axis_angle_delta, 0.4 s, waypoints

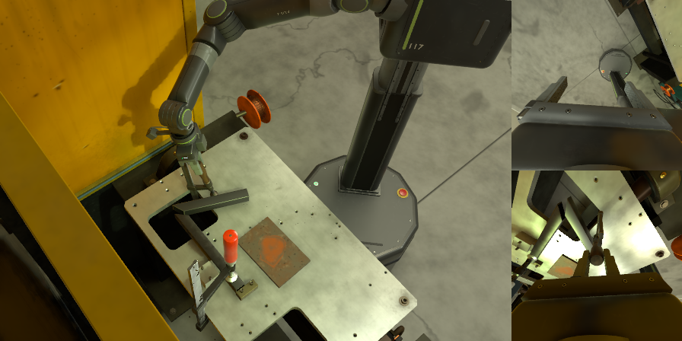R 349 -588 138, 8 24 -97, -99 -7 -10, 25. L 311 318 563, 0 0 -100, 0 -100 0, 110. Camera 1143 -388 1421, -53 -3 -85, -11 99 4

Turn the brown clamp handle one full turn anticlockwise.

right position: 0.0 0.0 -0.4; rotation: 0.08 0.39 -0.92 3.2; gripper: 0.0
left position: 0.0 0.1 0.0
